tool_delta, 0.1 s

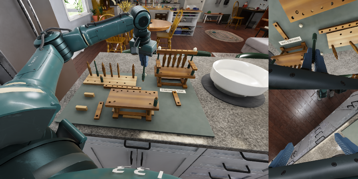R 450 93 -30, 0 100 0, -81 0 59, 110. L 51 273 513, 14 96 23, -81 -1 58, 8. Base. Head 36 41. Camera 500, 0 65 76, 100 0 0

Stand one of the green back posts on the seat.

R500500500 L518452494501501500492 B500500500
